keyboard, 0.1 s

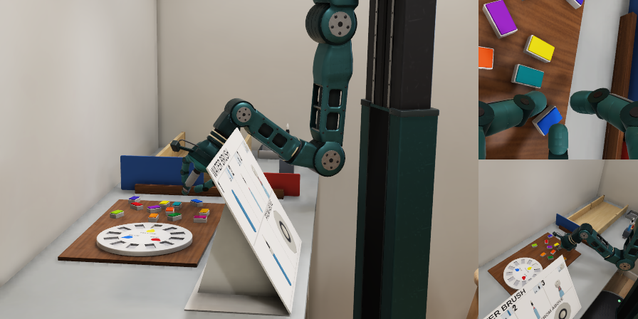R -123 498 2008, -43 77 48, 40 -32 86, 26, tips 0 -21 152, 18 11 152, -19 11 152. Camera 567, 0 21 98, 100 -1 0

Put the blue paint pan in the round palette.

> d3 f4 w6 e1 z2 thumb 0 -1 0
